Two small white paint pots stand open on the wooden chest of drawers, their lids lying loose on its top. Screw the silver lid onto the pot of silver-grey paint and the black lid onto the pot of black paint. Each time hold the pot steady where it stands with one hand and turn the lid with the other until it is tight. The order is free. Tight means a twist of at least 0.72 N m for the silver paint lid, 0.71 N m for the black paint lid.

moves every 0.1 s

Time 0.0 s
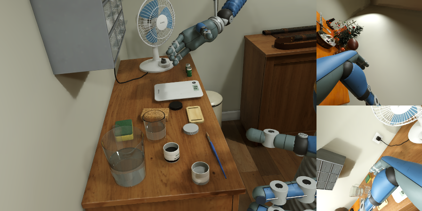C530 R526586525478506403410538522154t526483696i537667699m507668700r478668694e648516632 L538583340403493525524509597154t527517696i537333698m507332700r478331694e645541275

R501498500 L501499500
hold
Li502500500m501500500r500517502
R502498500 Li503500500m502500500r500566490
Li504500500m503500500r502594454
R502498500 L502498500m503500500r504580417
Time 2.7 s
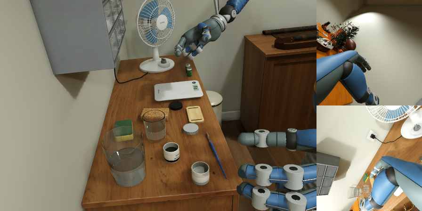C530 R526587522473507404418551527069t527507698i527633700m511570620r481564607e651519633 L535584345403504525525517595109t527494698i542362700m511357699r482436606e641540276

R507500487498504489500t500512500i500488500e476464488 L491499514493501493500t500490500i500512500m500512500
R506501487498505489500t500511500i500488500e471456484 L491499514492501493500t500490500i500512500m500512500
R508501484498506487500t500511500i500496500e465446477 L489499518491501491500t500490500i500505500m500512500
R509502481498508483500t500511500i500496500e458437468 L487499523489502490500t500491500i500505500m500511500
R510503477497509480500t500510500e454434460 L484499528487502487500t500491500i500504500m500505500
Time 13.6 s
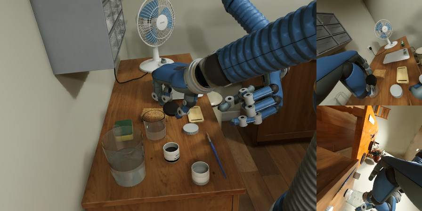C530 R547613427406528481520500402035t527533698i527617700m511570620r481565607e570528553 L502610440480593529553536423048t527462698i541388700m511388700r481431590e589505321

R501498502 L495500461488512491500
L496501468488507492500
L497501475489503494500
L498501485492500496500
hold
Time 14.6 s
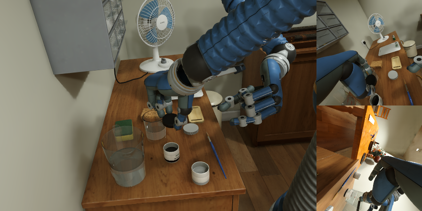C530 R547613427406528481520500402035t527533698i527617700m511570620r481565607e569528553 L500611428491598517549520415048t527462698i541388700m511388700r481431590e588486334

R491505498 L500501499498500499500
R481511496 L500504496497500498500
R471517493 L499508493496500498500
R462522491 L499510489495500497500
R456525488 L499511487494500497500
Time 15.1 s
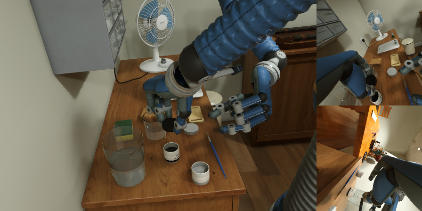C530 R537619425406527481520500402035t527533698i527617700m511570620r481565607e569530552 L500614425493599513549514414048t527462698i541388700m511388700r481431590e587485338

R452527487 L499511485494500497500
R450529487 L499512485494500497500
R450530488 L500513486494500497500
R450529488 L499514487494500497500
R453528489 L499514489494500497500
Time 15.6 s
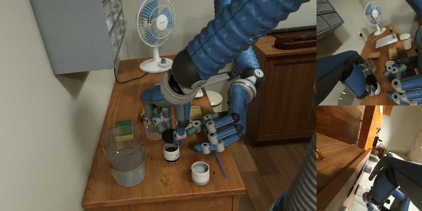C530 R519630421406527481520500402035t527533698i527617700m511570620r481565607e569537548 L499619419497600506549507413048t527462698i541388700m511388700r481431590e585484343

R457525490 L500514492494500497500
R464521492 L500512494
R471516494 L501510497497500498500
R479512496 L501508498498500499500
R486508497 L501505499
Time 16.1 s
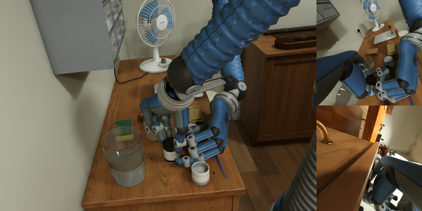C530 R503639417406527481520500402035t527533698i527617700m511570620r481565607e569544543 L499625416501600501549500413048t527462698i541388700m511388700r481431590e582485349

R491504498
L501500501
Lt502489499m499506498
hold
hold
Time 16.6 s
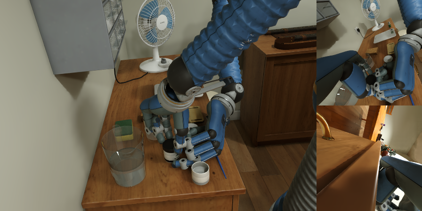C530 R501640417406528480520500402035t527533698i527617700m511570620r481565607e569545542 L498626416500600500549500413048t527462698i541388700m511389699r481431590e582485349

hold
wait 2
R501498502
R501498503 L501498503t500488497
hold
hold
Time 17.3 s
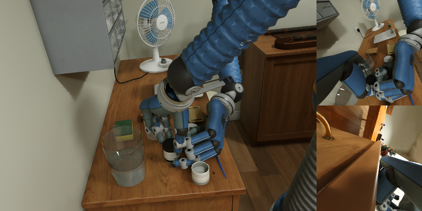C530 R501640417406528480520500402035t527533698i527617700m511570620r481565607e569545543 L498626416500600500549500413048t527462698i541388700m511389699r481431590e582485349

hold
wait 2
L501499501
L500500502
L500501502
L500502502
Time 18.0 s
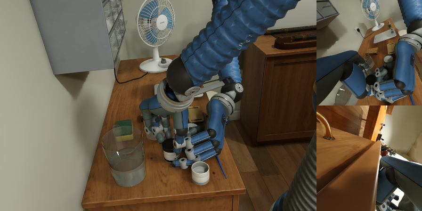C530 R501640417406528481520500402035t527533698i527617700m511570620r481565607e569545543 L498626416500600500549500413048t527462698i541388700m511389699r481431590e582486350

L501503501
L502503501
L502503501
L502503501
L501504501
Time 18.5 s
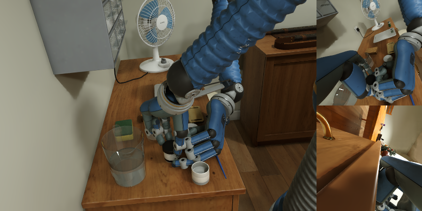C530 R501640417406528480520500402035t527533698i527617700m511570620r481565607e569545543 L498628416500600500549500413048t527462698i541388700m511389699r481431590e581487350

L501503501
hold
L501498501
hold
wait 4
R501499501t500507500i500495500 L501499500
